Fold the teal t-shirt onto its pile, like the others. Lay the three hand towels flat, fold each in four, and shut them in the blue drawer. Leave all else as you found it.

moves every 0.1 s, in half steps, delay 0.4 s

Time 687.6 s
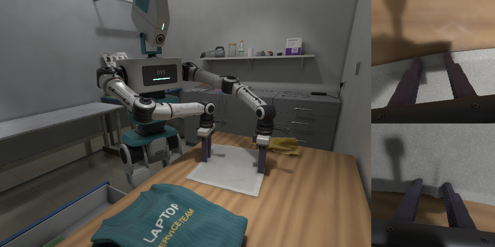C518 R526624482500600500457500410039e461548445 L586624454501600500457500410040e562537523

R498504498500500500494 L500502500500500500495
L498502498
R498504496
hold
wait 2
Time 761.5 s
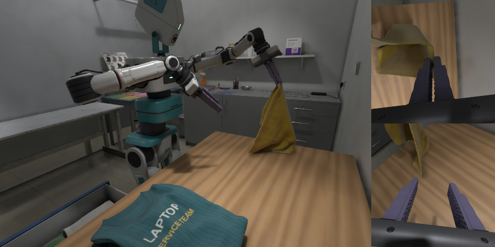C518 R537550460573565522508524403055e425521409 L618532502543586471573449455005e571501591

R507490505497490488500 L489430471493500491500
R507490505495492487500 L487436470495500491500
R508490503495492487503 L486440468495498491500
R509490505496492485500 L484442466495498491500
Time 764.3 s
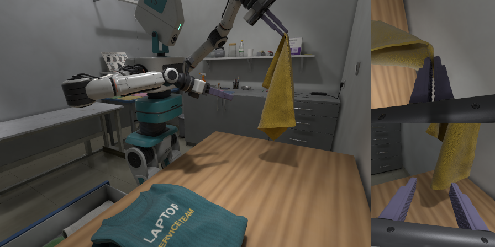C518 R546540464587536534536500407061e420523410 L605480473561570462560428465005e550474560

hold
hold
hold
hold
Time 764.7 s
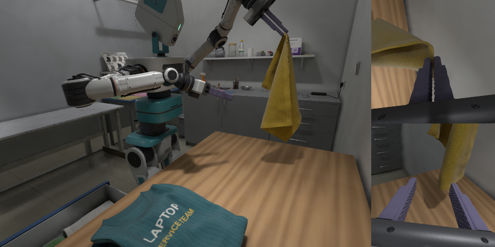C518 R546540464587536534536500407061e420523410 L605480473561570462560428465005e550474560

hold
hold
hold
hold
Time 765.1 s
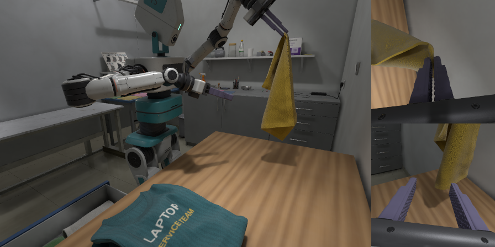C518 R546540464587536534536500407061e420523410 L605480473561570462560428465005e550474560

hold
hold
hold
hold
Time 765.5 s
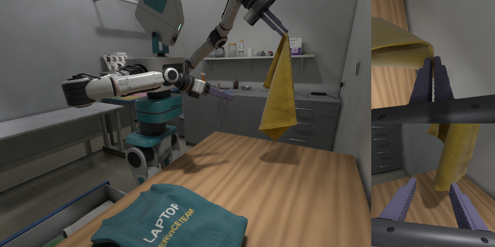C518 R546540464587536534536500407061e420523410 L605480473561570462560428465005e550474560

hold
hold
hold
hold
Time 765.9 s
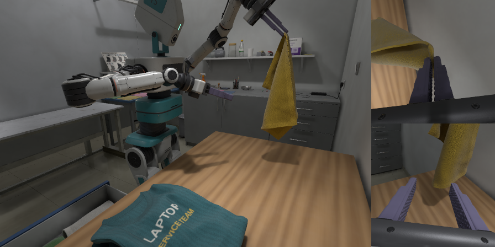C518 R546540464587536534536500407061e420523410 L605480473561570462560428465005e550474560

hold
hold
hold
hold
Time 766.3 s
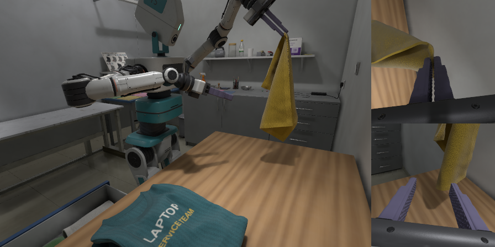C518 R546540464587536534536500407061e420523410 L605480473561570462560428465005e550474560

hold
hold
hold
hold
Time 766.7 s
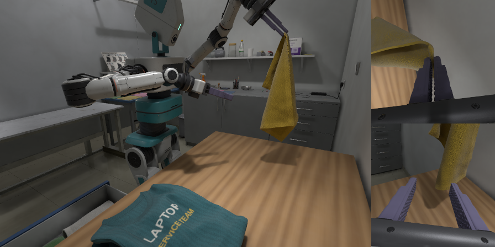C518 R546540464587536534536500407061e420523410 L605480473561570462560428465005e550474560

hold
hold
hold
hold
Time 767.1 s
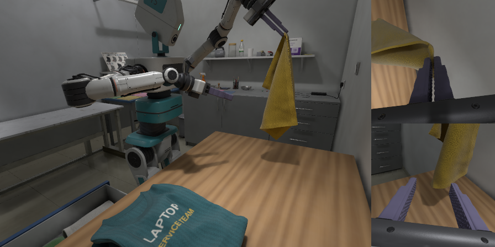C518 R546540464587536534536500407061e420523410 L605480473561570462560428465005e550474560

hold
hold
hold
hold
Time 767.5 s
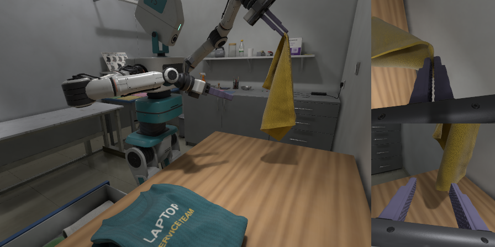C518 R546540464587536534536500407061e420523410 L605480473561570462560428465005e550474560

hold
hold
hold
hold
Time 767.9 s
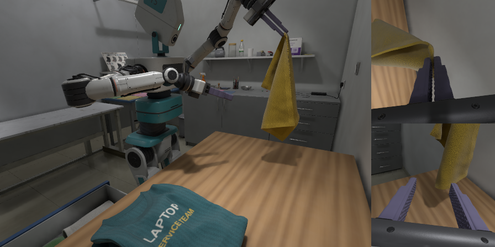C518 R546540464587536534536500407061e420523410 L605480473561570462560428465005e550474560

hold
hold
hold
hold
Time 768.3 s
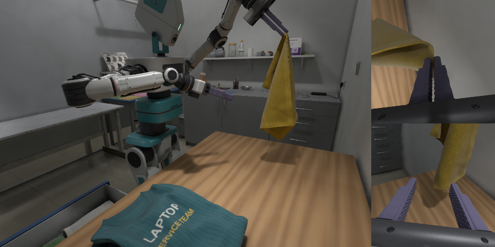C518 R546540464587536534536500407061e420523410 L605480473561570462560428465005e550474560

hold
hold
hold
hold
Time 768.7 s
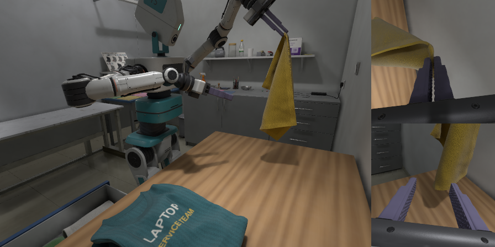C518 R546540464587536534536500407061e420523410 L605480473561570462560428465005e550474560

hold
hold
hold
hold
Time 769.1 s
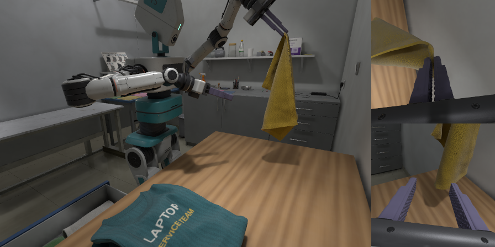C518 R546540464587536534536500407061e420523410 L605480473561570462560428465005e550474560

hold
hold
hold
hold
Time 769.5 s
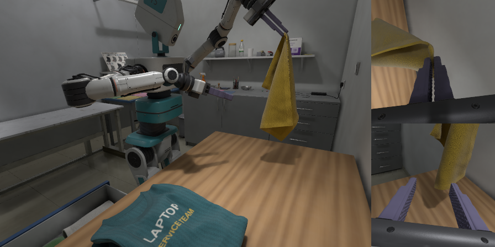C518 R546540464587536534536500407061e420523410 L605480473561570462560428465005e550474560

hold
hold
hold
hold
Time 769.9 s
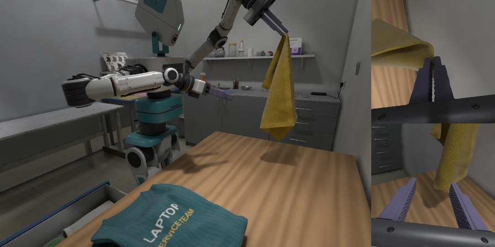C518 R546540464587536534536500407061e420523410 L605480473561570462560428465005e550474560

hold
hold
hold
hold
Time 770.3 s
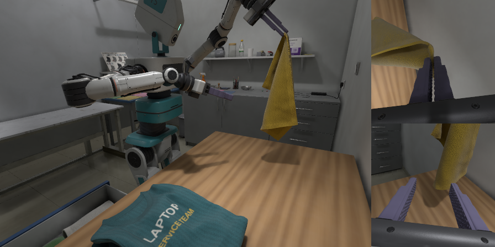C518 R546540464587536534536500407061e420523410 L605480473561570462560428465005e550474560

hold
hold
hold
hold
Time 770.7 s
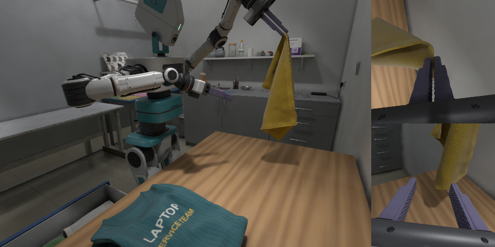C518 R546540464587536534536500407061e420523410 L605480473561570462560428465005e550474560

hold
hold
R512490518500506502496
R524478535500512502494
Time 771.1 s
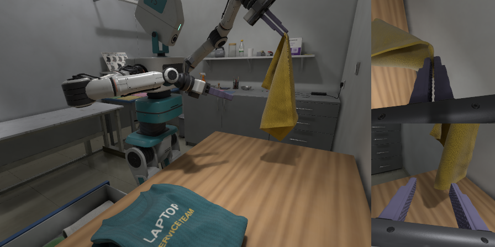C518 R546540464587536534536500407061e420523410 L605480473561570462560428465005e550474560

R529472540500516502500
R530474536500516502500e582500492
R530476532500516500500
R532480532500516500495
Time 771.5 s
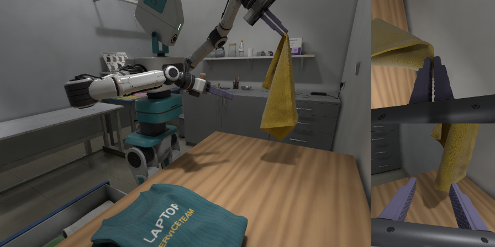C518 R548539467588537531534500406060e422524409 L605480473561570462560428465005e550474560

R532482532500516502500
R533484528500516502500
R533488528500516500500
R533492526500516500496
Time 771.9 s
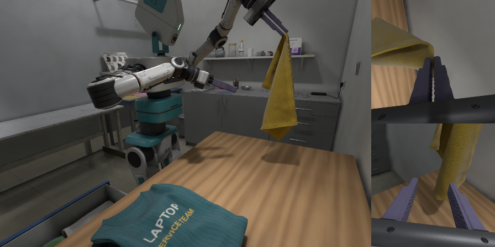C518 R555534475590538521522500403050e440524408 L605480473561570462560428465005e550474560

R537496525500514500500
R540498523500514500500e573492531
R544498519500514500500e566488534 Le498500500
R548498516500514500497
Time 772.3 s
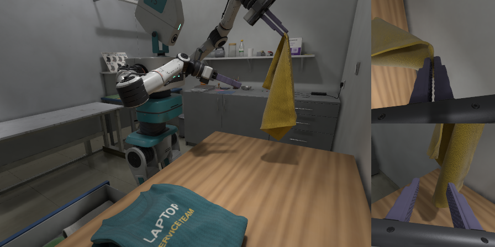C518 R562531481592539510510500401046e461525411 L605480473561570462560428465005e550474560

R553498512500514500500
R555502509500512500500
R558500505500512500500
R554500504500512500500
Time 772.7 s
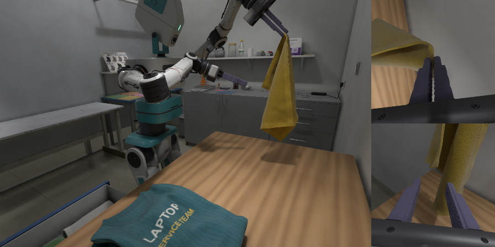C518 R573530486592539498498500400043e481522421 L605480473561570462560428465005e550474560

R534498504500508500500
hold
hold
hold
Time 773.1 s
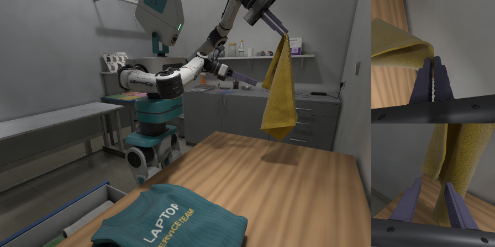C518 R584530487591539490489500401043e489522427 L605480473561570462560428465005e550474560

hold
hold
hold
hold
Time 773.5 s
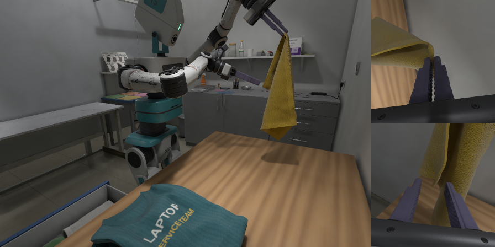C518 R587530488591539488487500401043e493522430 L605480473561570462560428465005e550474560

hold
hold
hold
hold
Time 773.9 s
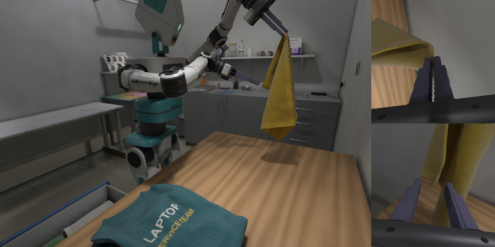C518 R587530488591539488487500401043e493522430 L605480473561570462560428465005e550474560

hold
hold
hold
hold
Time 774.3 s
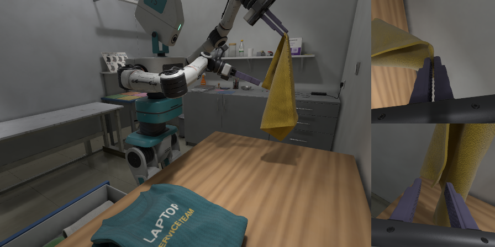C518 R587530488591539488487500401043e493522430 L605480473561570462560428465005e550474560

hold
hold
hold
hold
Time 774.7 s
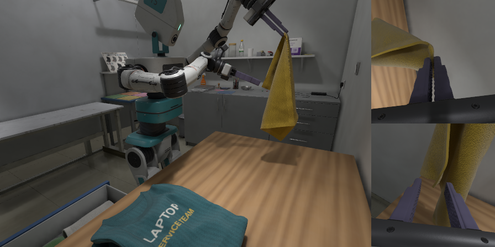C518 R587530488591539488487500401043e493522430 L605480473561570462560428465005e550474560

hold
hold
hold
hold
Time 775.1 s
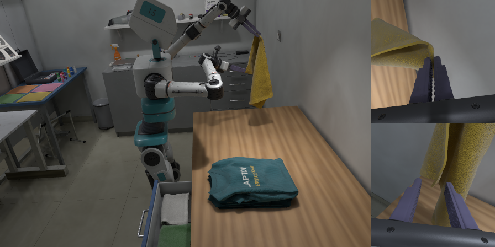C526 R574627677585539536539500408043e523619580 L598578673572570499570428501005e506572721

hold
R521508506500500500497
R539516512500500500496
R542518514
R535516514
R530512510e501504508
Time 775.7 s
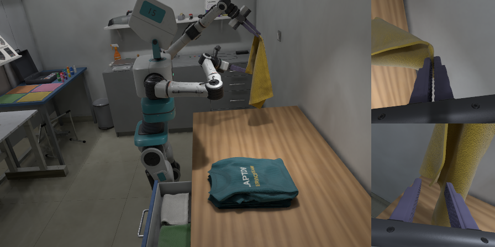C526 R574627677585539536539500408043e523619580 L598578673572570499570428501005e506572721

R524510508501500498497e501502506
R515506507e501502506
R509506504e500502503
hold
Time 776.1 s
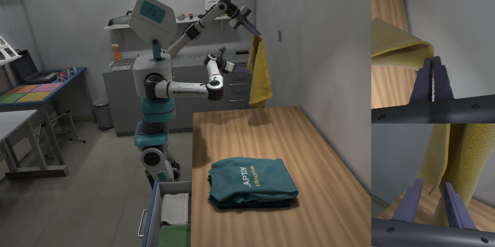C526 R583631680584539536539500408039e523622582 L598578674572570499570428501005e506572721

hold
hold
R501500498500500500482
hold
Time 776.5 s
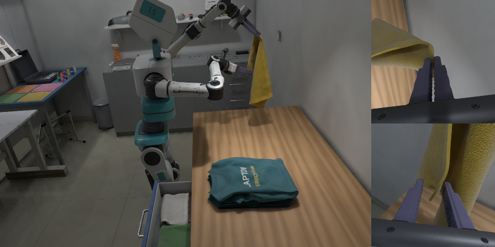C526 R587633681585539536539500408036e524622583 L598578673572570499570428501005e506571721

hold
hold
hold
hold
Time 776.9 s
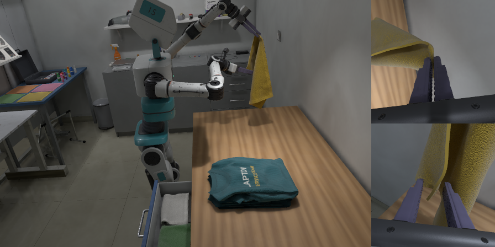C526 R587633681585539536539500408036e524622583 L598578673572570499570428501005e506571721

R499500502500500500491
hold
hold
hold
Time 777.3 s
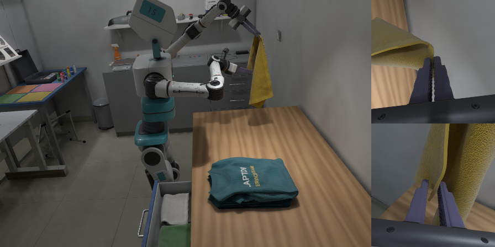C526 R587633681585539536539500408018e524622583 L598578674572570499570428501005e506571721

R498500499500500500495
hold
R501500498
hold
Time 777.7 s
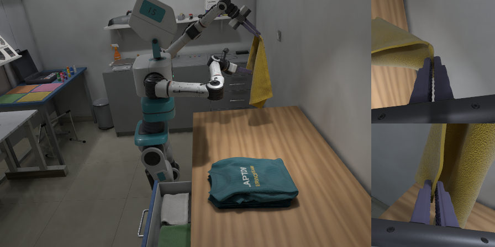C526 R587633681585539536539500408008e524622583 L598578674572570499570428501005e506571721

hold
hold
hold
hold
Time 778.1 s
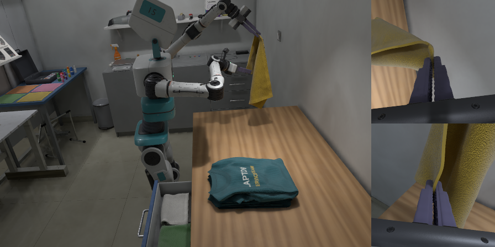C526 R587633681585539536539500408003e524622583 L598578673572570499570428501005e506571721

hold
R499496489493498500500 L507502500490492500500
R498494476488496499500 L514504501480482500500
R498494470487494497500 L517506501477480500500
R498494470486494499500 L517506501478480499500
R498492470486494499500 L517506501477480500500
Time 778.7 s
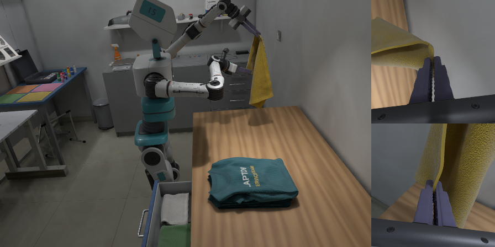C526 R587633681585539536539500408003e524622583 L598578673572570499570428501005e506571721

R499492472486494499500 L516506499476478499500
R500492470486494499500 L516506499476478499500
R500492470486494499500 L517508501477480500500
R500492470487494497500 L516508502477480500500
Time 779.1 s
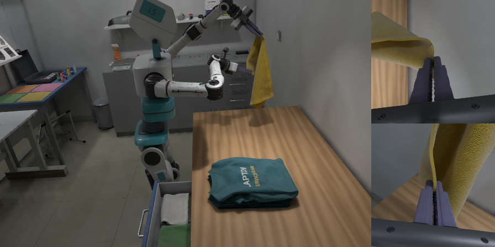C526 R586631674584542536543490410003e522618576 L601579674572569498568430524005e508573719

R499492469487494497500 L514508501477478500500
R499494469486494499500 L516508499477478500500
R502492468486494499500 L516508499477480500500
R502492468486494499500 L516510499477480500500
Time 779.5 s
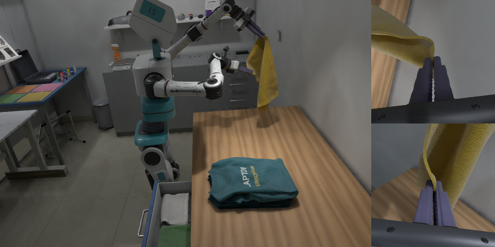C526 R586630668583544535547481414003e521616572 L605581674572569497563436544005e509575718

R502492468487494497500 L514510501476478499500
R503490467487494497500 L514510501476478499500
R506490466484494498500 L514510501473480499500
R510490467483494499500e486480479 L516512499472480501500
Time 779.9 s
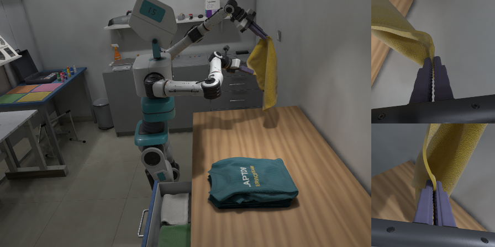C526 R586628662582547534550472418003e518613566 L608583674573569497554446564005e509576717

R516492467483494499500e486478482 L514512501472478501500
R518490463484494498500 L514512498472478501500
R521488463484494498500 L514512498472478501500
R525490464484494498500 L514514498472478501500
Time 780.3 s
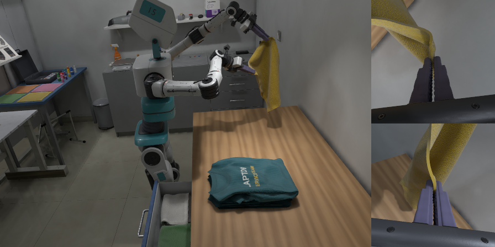C526 R587626654581549533553462424003e515610561 L611585674573568495543460581005e511578717

R530490465484494498500 L516514499473478499500
R530490465484492498500 L514514501474480501500e504506505
R530490465484492498500 L513516500472480501500e505504506
R530488468484494498500 L513514500472478501500
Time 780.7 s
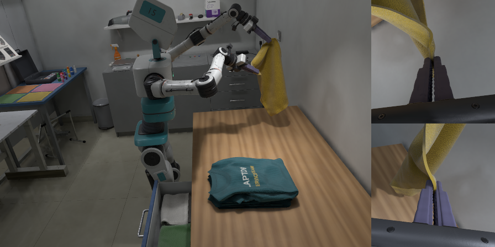C526 R591624647580552530556453432003e512607557 L614588674574567493528479594005e512581716

R532488469484494498500 L513516500472478501500
R530490470484494498500 L511516499472478501500
R528488471484494498500 L511514499472480501500
R526488472484494498500 L511516499473480502500
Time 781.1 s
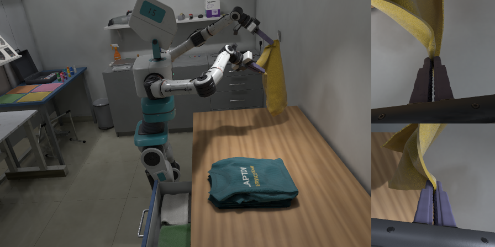C526 R597622639579554528559444442003e511605555 L618591674575566491513499599005e513583717

R528488473484494498500 L511516499472480504500
R528490473484494498500 L511516496470480502500
R528488473484492498500 L510518493470480502500
R529488475484492498500 L510518493472480504500
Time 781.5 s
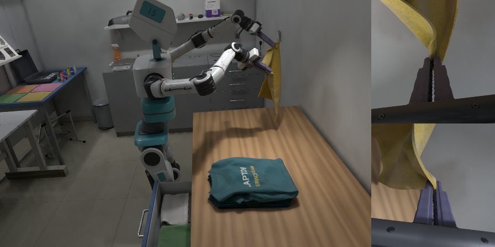C526 R604619632579556525561437452003e510603556 L620595673576564489496521598005e514586719

R531488476484494498500 L512516491471480505500
R531488476484494498500 L510518490469480504500
R530488478484494498500 L509518489470480502500
R531486479485494496500 L509518489472480504500
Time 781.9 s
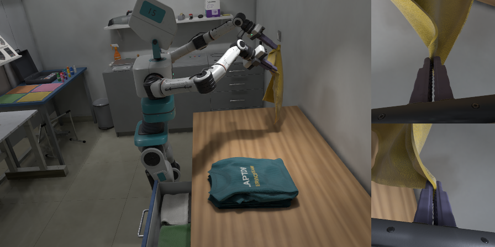C526 R610617626578558523562431463003e511601557 L623599673576564487481541589005e515589719

R533486480485494496500 L510520487472480504500
R534486478484494498500 L510520487472480504500
R534486478484494498500 L510520487470480502500
R533486480484494498500 L508518486470480502500
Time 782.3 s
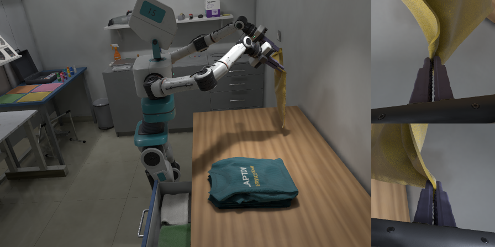C526 R617614621578560519563426475003e512599560 L625603671576563485467559574005e517592718

R532488484484494498500 L507518488472482504500e503508500
R520492490490496497500 L504512491483488502500e501502498
hold
hold
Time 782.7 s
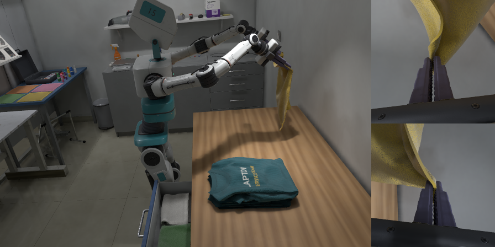C526 R625611616578561516563423487003e515597565 L627607668577561483455571554005e518595718

hold
hold
hold
R500500500
